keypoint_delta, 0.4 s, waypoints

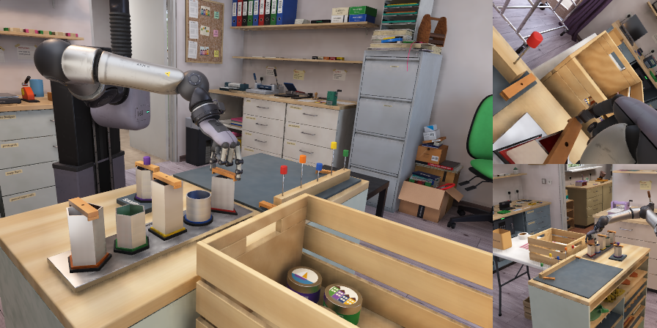R -36 233 724, -1 100 1, 75 1 -67, 46, tips 13 0 105, 13 79 106, 5 38 53, -9 36 47. Base. Camera 340, 1 28 96, 100 -5 0

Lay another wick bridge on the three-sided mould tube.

R500505500509499491489499509t500501500i500499500m500500501r500500500 B500500500
